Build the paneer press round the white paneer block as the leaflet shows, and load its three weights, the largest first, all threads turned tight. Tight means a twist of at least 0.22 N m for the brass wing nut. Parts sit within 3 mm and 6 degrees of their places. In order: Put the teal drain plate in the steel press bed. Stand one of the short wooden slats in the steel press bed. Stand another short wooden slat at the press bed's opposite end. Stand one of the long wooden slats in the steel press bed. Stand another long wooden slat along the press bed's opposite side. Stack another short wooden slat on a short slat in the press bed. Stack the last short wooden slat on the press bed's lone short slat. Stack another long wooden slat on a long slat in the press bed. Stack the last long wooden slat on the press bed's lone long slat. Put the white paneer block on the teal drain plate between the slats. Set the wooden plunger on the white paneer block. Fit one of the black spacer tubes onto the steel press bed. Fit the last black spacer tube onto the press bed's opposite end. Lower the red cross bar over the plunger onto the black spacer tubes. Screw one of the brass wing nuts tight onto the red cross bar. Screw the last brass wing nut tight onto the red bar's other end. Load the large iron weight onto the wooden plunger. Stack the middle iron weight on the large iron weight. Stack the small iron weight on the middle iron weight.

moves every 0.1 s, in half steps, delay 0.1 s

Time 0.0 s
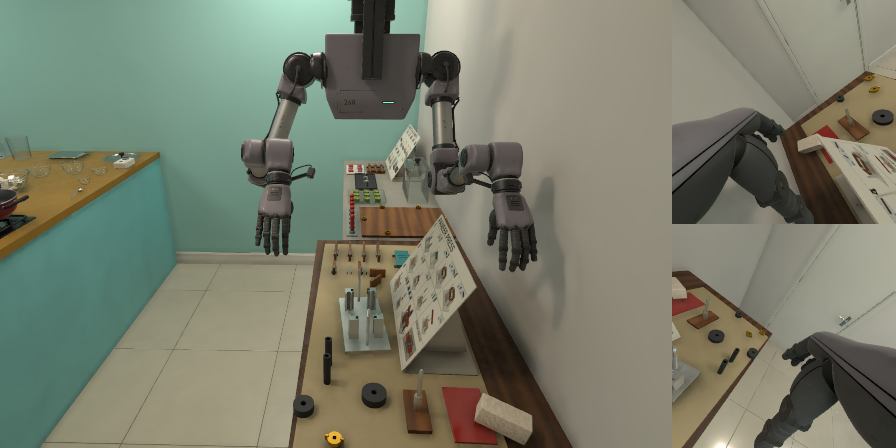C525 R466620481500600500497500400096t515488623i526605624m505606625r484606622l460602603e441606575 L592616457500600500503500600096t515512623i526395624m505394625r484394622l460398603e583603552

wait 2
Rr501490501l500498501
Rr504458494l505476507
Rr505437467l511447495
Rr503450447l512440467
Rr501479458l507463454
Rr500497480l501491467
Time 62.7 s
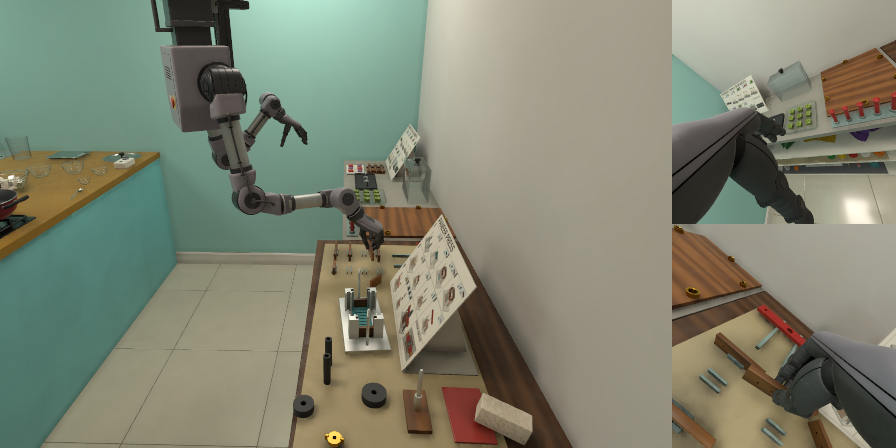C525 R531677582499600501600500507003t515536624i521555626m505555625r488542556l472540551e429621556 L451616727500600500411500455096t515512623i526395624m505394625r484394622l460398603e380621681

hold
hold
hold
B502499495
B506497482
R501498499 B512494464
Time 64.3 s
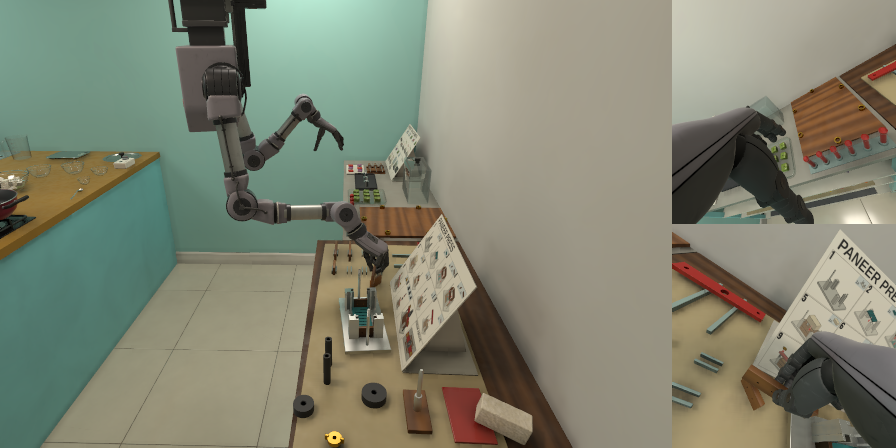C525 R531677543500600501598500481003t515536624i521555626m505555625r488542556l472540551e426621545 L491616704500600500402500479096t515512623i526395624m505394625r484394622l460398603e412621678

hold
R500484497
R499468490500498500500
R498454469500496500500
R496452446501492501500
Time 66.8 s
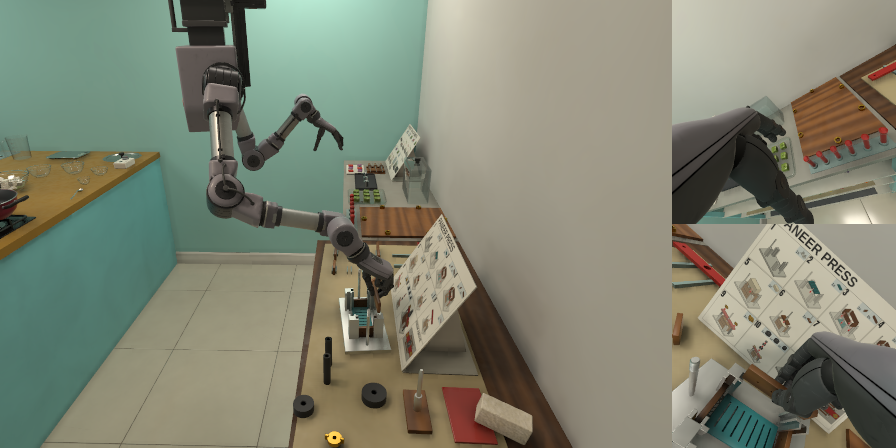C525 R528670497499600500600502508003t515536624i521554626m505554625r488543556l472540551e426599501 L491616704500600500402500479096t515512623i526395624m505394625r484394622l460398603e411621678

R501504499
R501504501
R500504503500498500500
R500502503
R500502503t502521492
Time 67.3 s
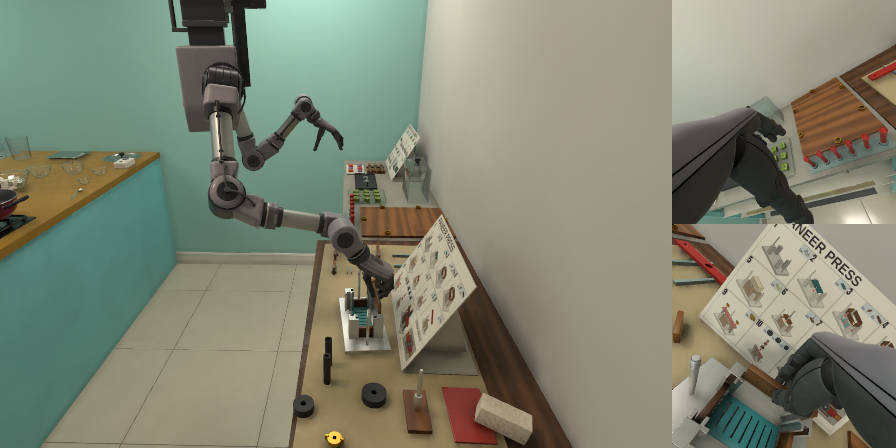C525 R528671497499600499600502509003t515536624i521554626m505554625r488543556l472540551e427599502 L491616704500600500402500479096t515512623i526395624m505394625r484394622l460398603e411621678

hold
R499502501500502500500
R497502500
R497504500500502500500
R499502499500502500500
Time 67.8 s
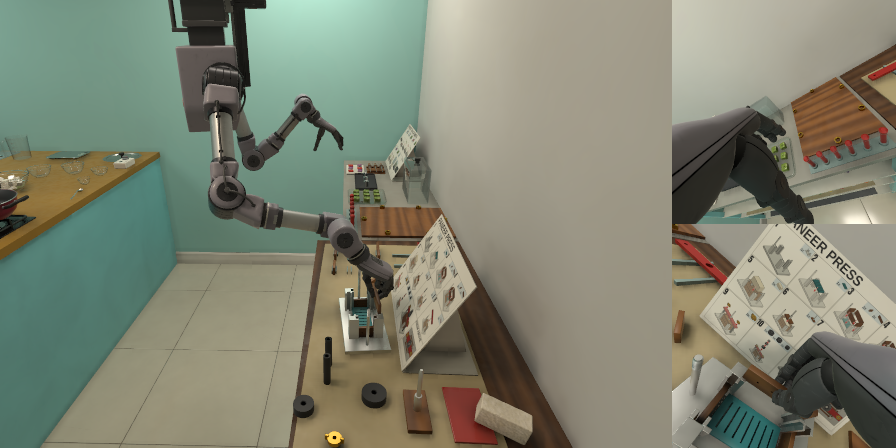C525 R528671497499600499600502509003t515536624i521554626m505554625r488543556l472540551e427600502 L491616704500600500402500479096t515512623i526395624m505394625r484394622l460398603e411621678

R500502500
R500504500
R501504499503500500500
R501504499503498500500
R501502499503498500500
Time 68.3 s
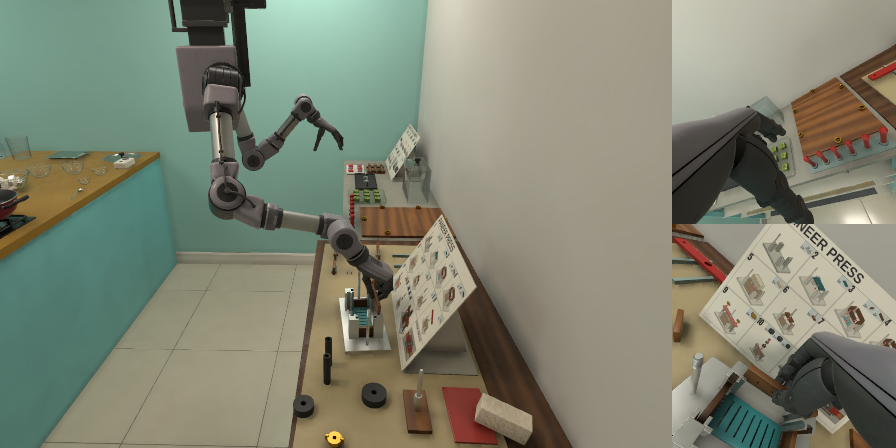C525 R528672497498600501600501508003t515536624i521554626m505554625r488543556l472540551e427600503 L491616704500600500402500479096t515512623i526395624m505394625r484394622l460398603e411621678

R500502500
hold
hold
R500510500
R499520499503500500500
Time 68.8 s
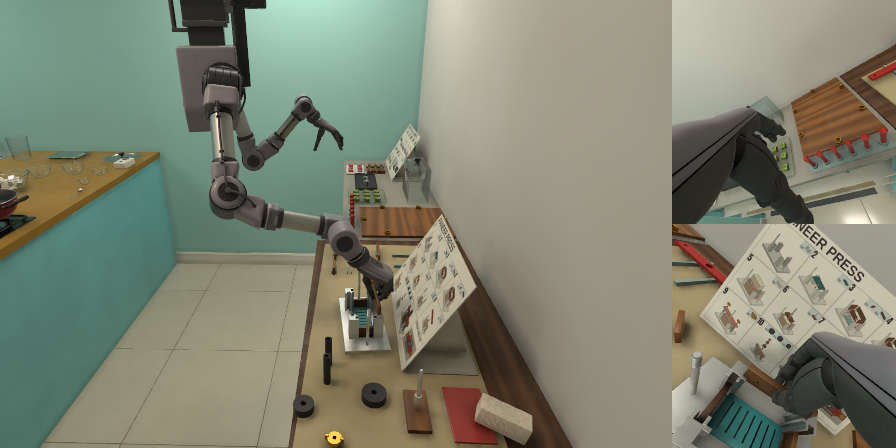C525 R528673497498600501600501509003t515536624i521554626m505554625r488543556l472540551e428600503 L491616704500600500402500479096t515512623i526395624m505394625r484394622l460398603e411621678

R499534499
R501542499
R501550501
R501544501
R499534499
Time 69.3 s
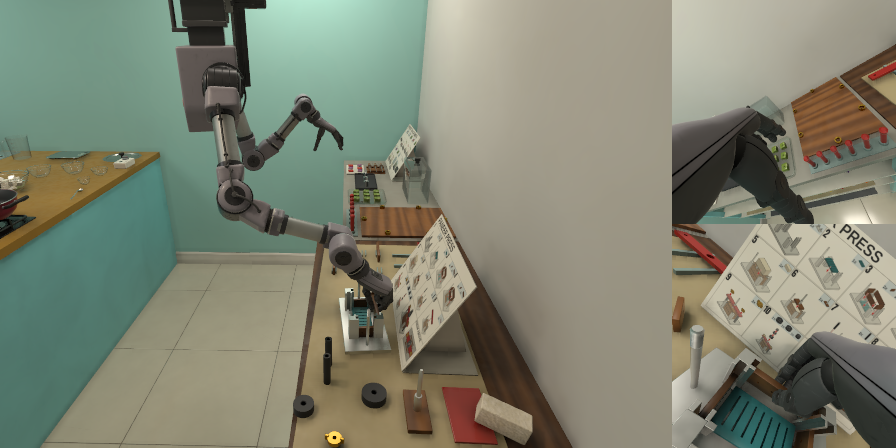C525 R528684497498600503600501509003t515536624i521554626m505554625r488543556l472540551e432605509 L491616704500600500402500479096t515512623i526395624m505394625r484394622l460398603e411621678

R500524500
hold
hold
hold
Rt502516494i499489495m500493496
R499498499t501506499i500496499m500497499
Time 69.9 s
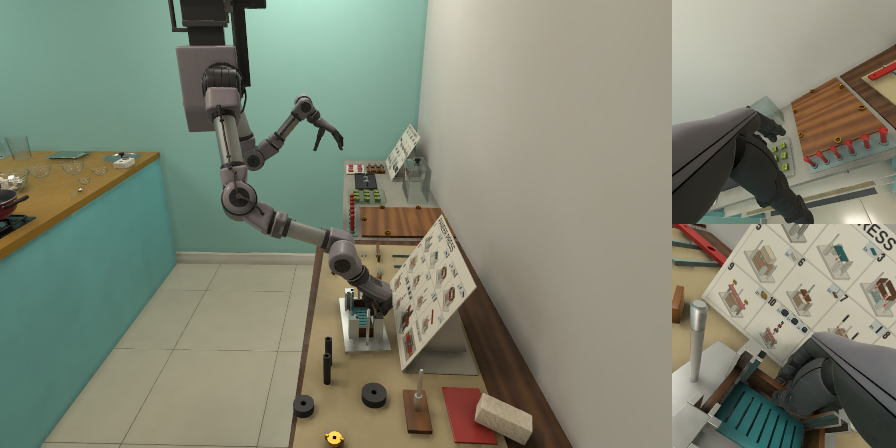C525 R528687497498600503600501509003t515536624i521554626m505554625r488543556l472540551e433606511 L491616704500600500402500479096t515512623i526395624m505394625r484394622l460398603e411621678

Rt500499500i500501500m500501500
R500494500
R500482500i500501500m500501500
R500466500t500500499
R501450499t500498500i500503500m500503500
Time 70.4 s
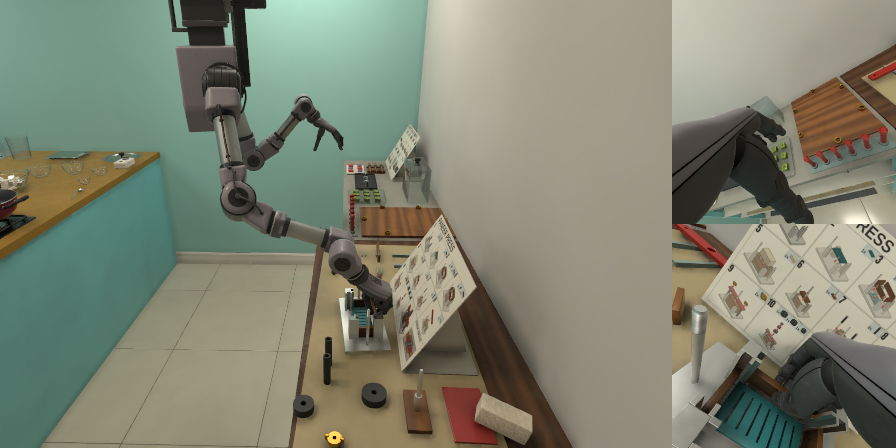C525 R528684497498600503600501509008t515534625i521556626m505556626r488543556l472540551e431604509 L491616704500600500402500479096t515512623i526395624m505394625r484394622l460398603e411621678

R501442501t500494500i501508499m500507500r500499503l500499502
R507442513500502500500t500491500i501511499m500510499r500499505l501498505
R513452529t500493500m500508500r500499505l501497506
R528468556500506500500t500497500m500505500r500499505l500499505
R540484578500508500500t500501500i500501500r500499504l500500504
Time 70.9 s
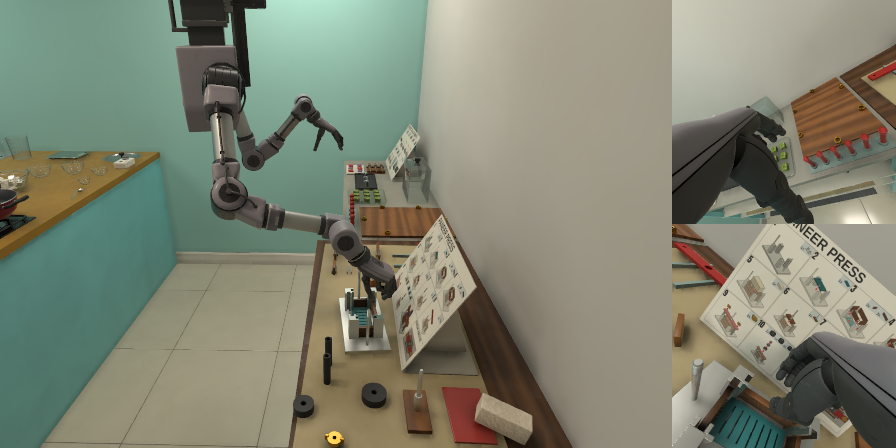C525 R530671501499600502600501507026t515525624i522567625m505566625r488542561l473538556e429602505 L491616704500600500402500479096t515512623i526395624m505394625r484394622l460398603e411621678

R549492594499510499500r500498504l500500502
R548496592499510499500
R545496589499510499500
R542498584499510499500
R533498565497508500500
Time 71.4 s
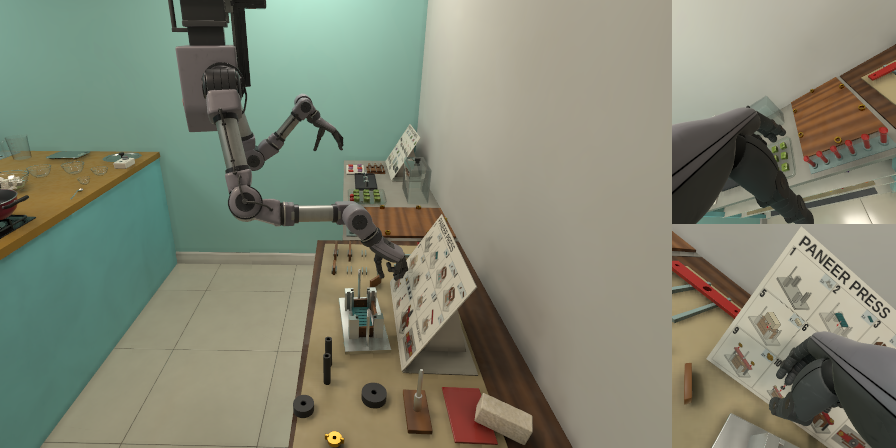C525 R542669524500600501600500498026t515526624i522568625m505568626r489540566l473538559e438614528 L491616704500600500402500479096t515512623i526395624m505394625r484394622l460398603e411621677

R521498543497504500500
R511498520499502499500
hold
hold
hold
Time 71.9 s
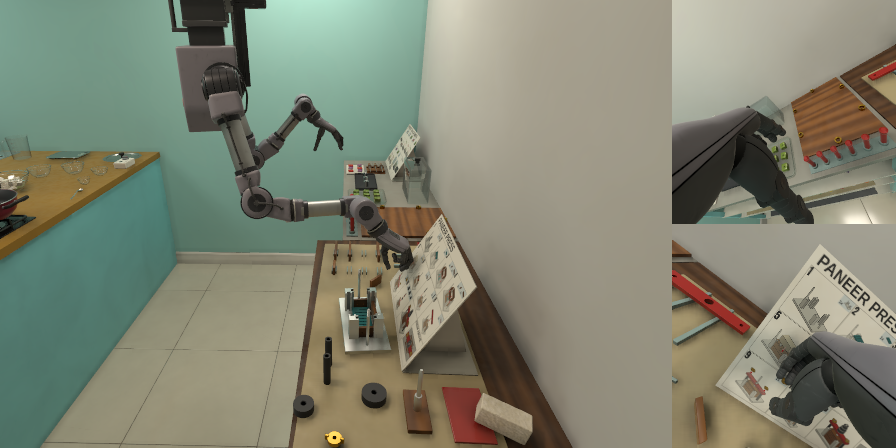C525 R546669532500600500600500495026t515527624i522568625m505568626r489540566l473538559e440616534 L491616704500600500402500479096t515512623i526395624m505394625r484394622l460398603e411621678

hold
B497506500
B492516501
B487528501
B482539501
B478547500
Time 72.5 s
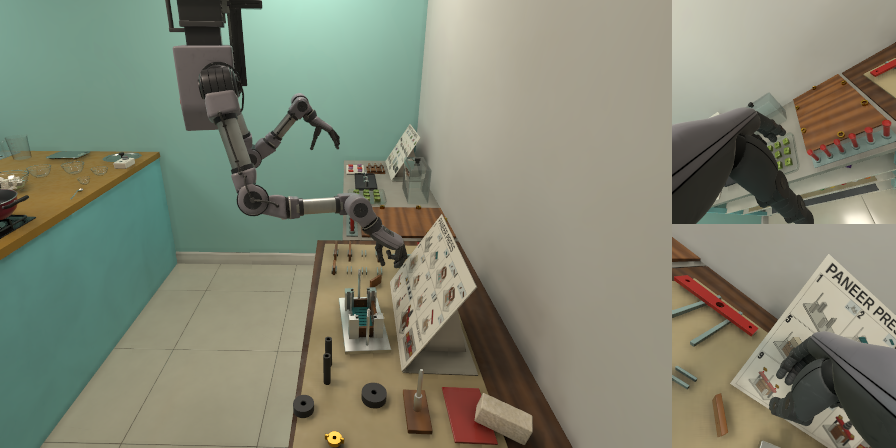C525 R541669539500600500600500495026t515527624i522568625m505568626r489540566l473538559e436616540 L486616711500600500402500479096t515512623i526395624m505394625r484394622l460398603e407621683

B474554501
B472558501
B471560501
B472559501
B473556501
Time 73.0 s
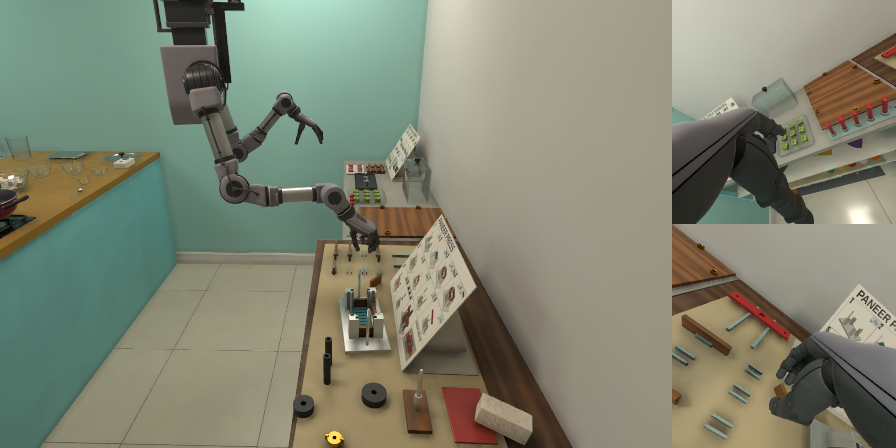C525 R521669565500600500600500495026t515527624i522568625m505568626r489540566l473538559e418616564 L466616737500600500402500479096t515512623i526395624m505394625r484394622l460398603e388621708

B476551501
B479544501
R501500499 B484534501
B489522500
B495511500
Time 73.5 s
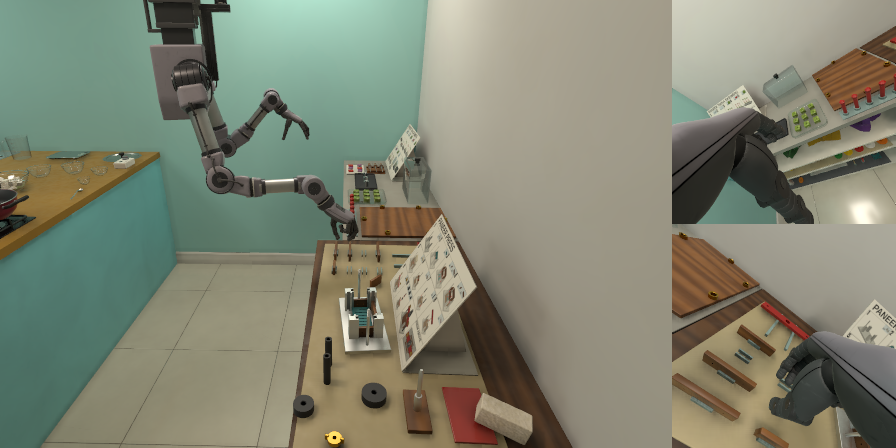C525 R505669587500600500600500496026t515527624i522568625m505568626r489540566l473538559e401616587 L449616758500600500402500478096t515512623i526395624m505394625r484394622l460398603e371621730

hold
hold
hold
hold
hold
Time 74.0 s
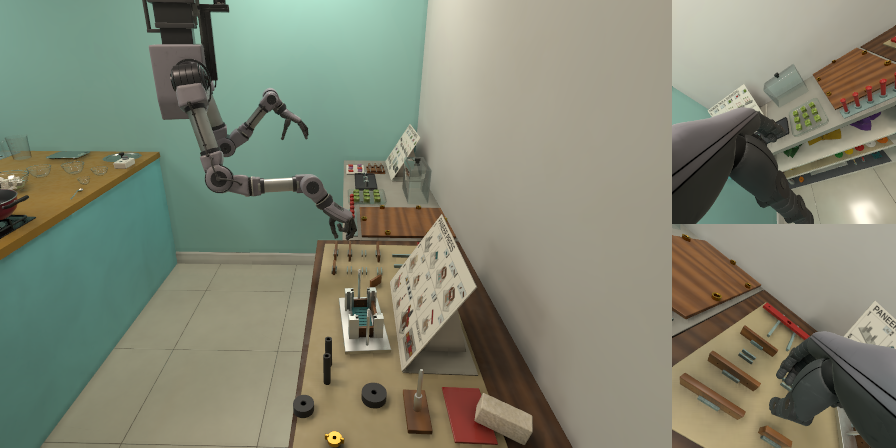C525 R505669587500600500600500496026t515527624i522568625m505568626r489540566l473538559e399616589 L449616759500600500402500478096t515512623i526395624m505394625r484394622l460398603e369621732

hold
R505508512
R512516524
R520526545
R526532555
R529536560
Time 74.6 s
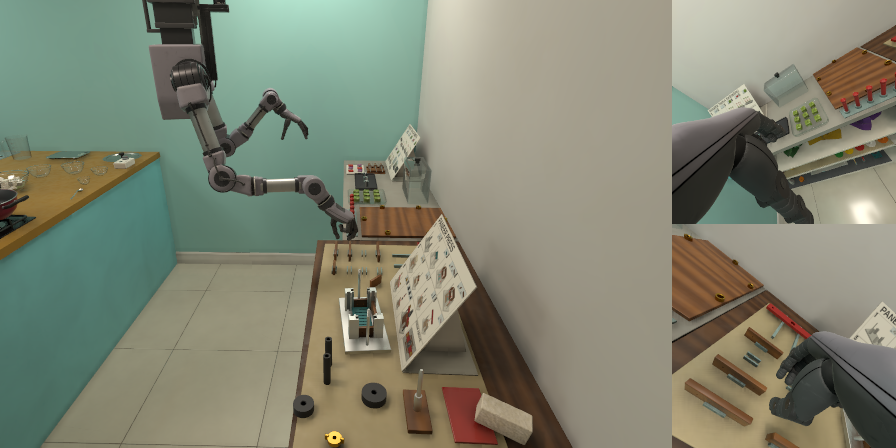C525 R507672592500600500600500496026t515527624i522568625m505568626r489540566l473538559e401616594 L449616759500600500402500478096t515512623i526395624m505394625r484394622l460398603e369621732

R528536556500502500500
R521528543
R513518529
R505508514
R501502504
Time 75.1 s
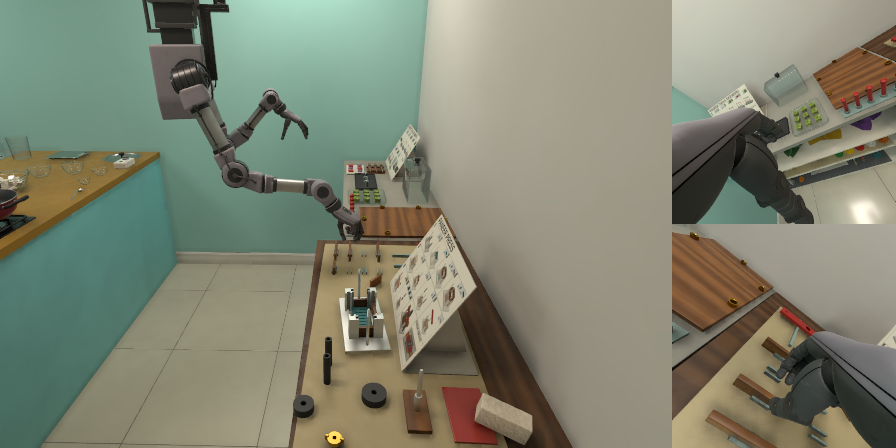C525 R513679605500600501600500495026t515527624i522568625m505568626r489540566l473538559e409616607 L449616759500600500402500478096t515512623i526395624m505394625r484394622l460398603e369621732

hold
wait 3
R500500497
hold
hold
hold
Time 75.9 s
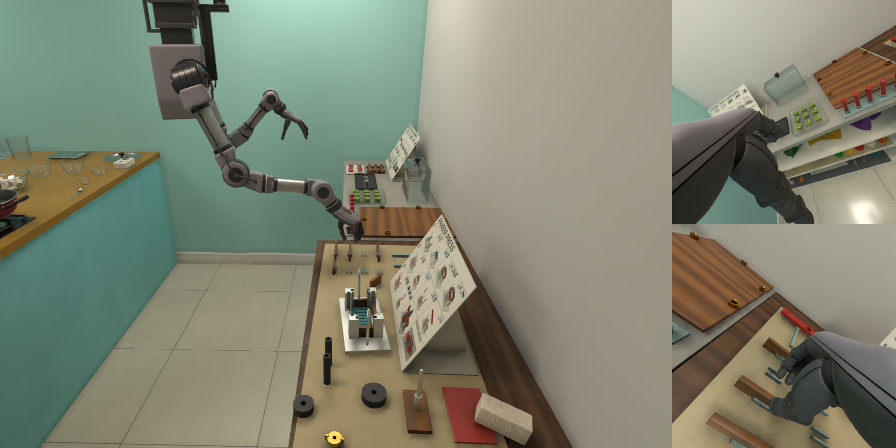C525 R513680605500600501600500495026t515527624i522568625m505568626r489540566l473538559e409616608 L449616759500600500402500478096t515512623i526395624m505394625r484394622l460398603e369621732

R501514501
R501528504
R501538504
R500540503499500499500
R500536500
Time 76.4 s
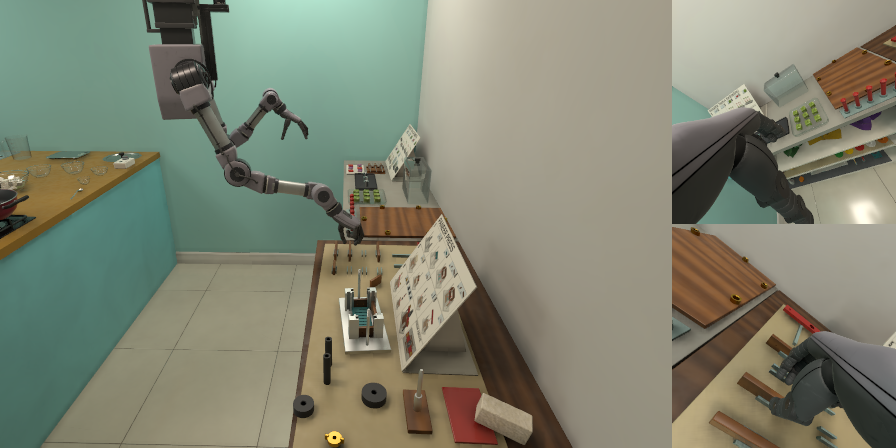C525 R513685605500600501600500495026t515527624i522568625m505568626r489540566l473538559e411615609 L449616759500600500402500478096t515512623i526395624m505394625r484394622l460398603e369621732

R499528501
R500516500
hold
hold
hold
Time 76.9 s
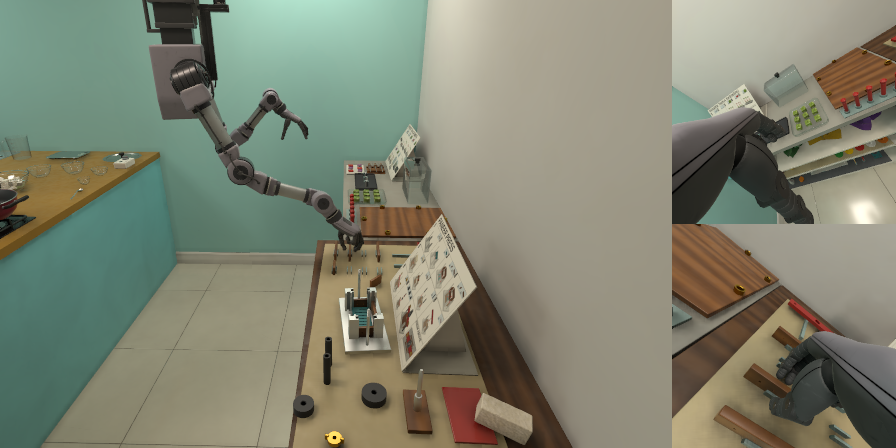C525 R513691606501600500600499495026t515527624i522568625m505568626r489540566l473538559e413614610 L449616759500600500402500478096t515512623i526395624m505394625r484394622l460398603e369621732

Rt500503500i500497500m500496500
Rt500505500i500495500m500494500
Rt500505500m500494500
Rt500504500i500495500m500494500
Rt500504500i500495500m500494500
Rt500504500i500495500m500494500
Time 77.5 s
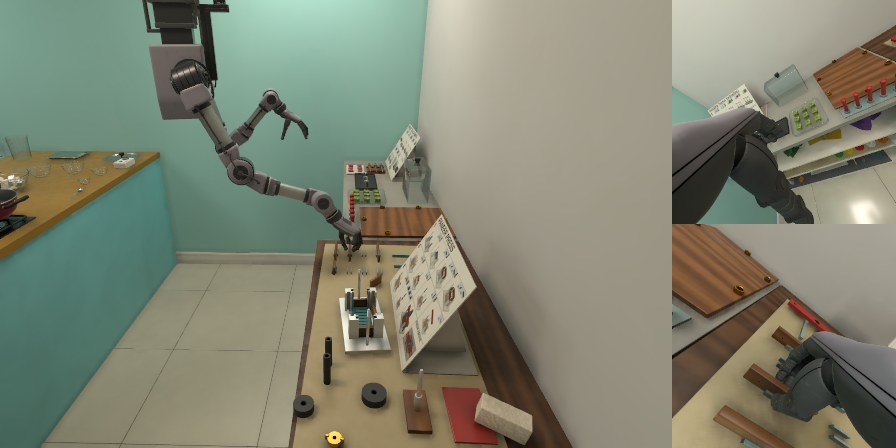C525 R513691606501600500600499495013t515532624i522561625m505560626r489540566l473538559e413614610 L449616759500600500402500478096t515512623i526395624m505394625r484394622l460398603e369621732

Rt500504500i500495500m500494500
Rt500505500i500495500m500499499
Rt500499500i499495500
Rt500502500i500498500m500497499
Rt501511497i500495498m500492498r500501499
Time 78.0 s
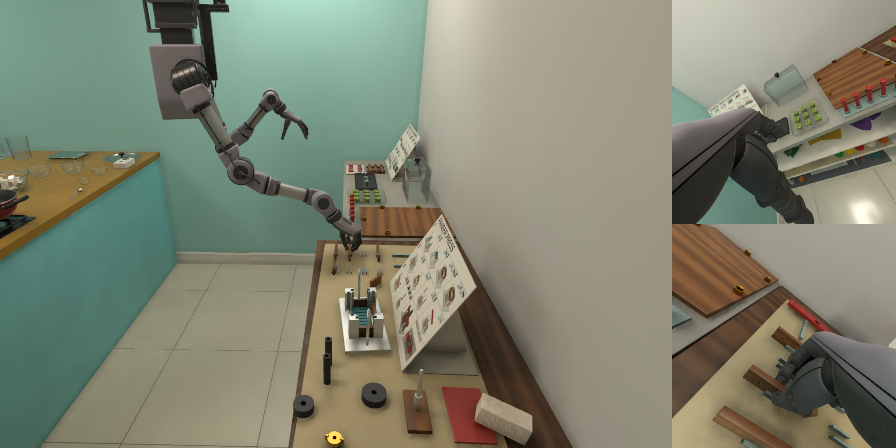C525 R513691606501600500600499495007t515535625i521556626m505557626r489540566l473538559e413614610 L449616759500600500402500478096t515512623i526395624m505394625r484394622l460398603e369621732

Rt502520493i499492496m500490496r500500497l500500498
Rt503525490i499489495m500488494
Rr500500497l500500497
R500490500r500500497
R500476500r500500497l500500498
